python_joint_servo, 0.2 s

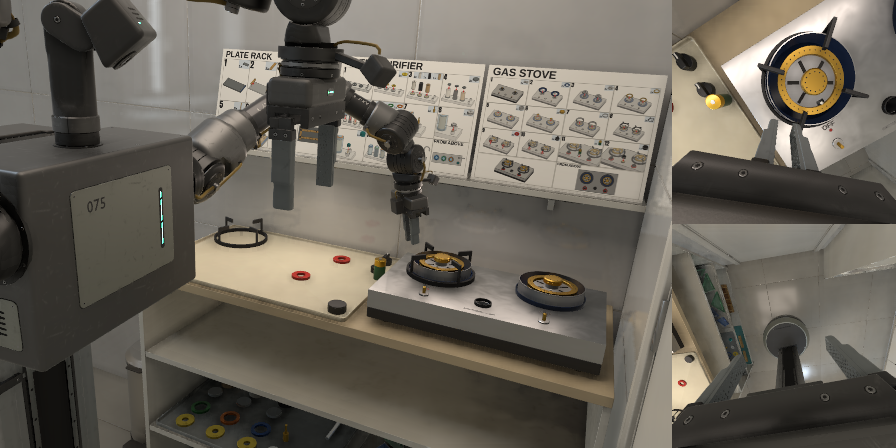R joints 164 -1 -141 92 -32 72 -172, 451 -77 478, 0 0 -100, 0 -100 0, 110. L joints -24 123 -9 89 -46 21 -31, 431 690 179, 14 12 -98, 67 -75 0, 19. Torso joints 722. Base. Camera 688 -652 631, -31 90 -30, 94 34 5
right.servo_j([2.859, -0.016, -2.456, 1.614, -0.554, 1.253, -3.005])
right.gripper.move(0.110)
left.servo_j([-0.426, 2.140, -0.161, 1.556, -0.807, 0.367, -0.548])
left.gripper.move(0.019)
torso.move(0.722)
base.move(0.000, 0.000, 0.000)

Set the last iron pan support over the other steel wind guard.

left.servo_j([-0.190, 2.076, -0.361, 1.629, -0.851, 0.312, -0.588])
